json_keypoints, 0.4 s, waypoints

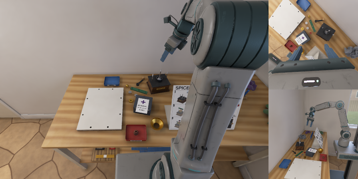R 567 -56 416, 20 20 -96, 72 -69 0, 78. Base. Head -3 49. Camera 2 146 800, 66 -3 -75, -5 -100 0
{"arm": {"points": [542.8, -79.8, 531.5, 531.5, -21.7, 416.1, 602.1, -89.8, 416.6]}, "base": [0.0, 0.0, 0.000], "head": [-0.051, 0.849]}

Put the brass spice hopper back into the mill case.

{"arm": {"points": [426.5, -50.5, 531.3, 390.2, -3.7, 413.8, 485.9, -53.8, 413.9]}}
